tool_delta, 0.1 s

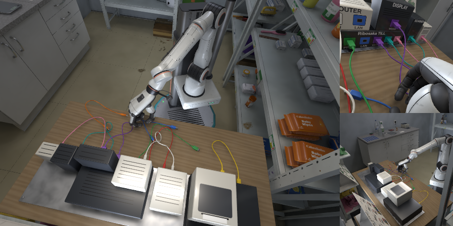R -96 786 461, 9 98 -19, -90 0 -43, 5, tips 25 48 155, 26 85 156, 9 62 105, -14 57 94, -30 55 85. Base. Camera 810, 5 82 57, 100 -5 0

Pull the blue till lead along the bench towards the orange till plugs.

R505503521500500500499t500500500i500500500m499500500r500500500l500499500 B500500500
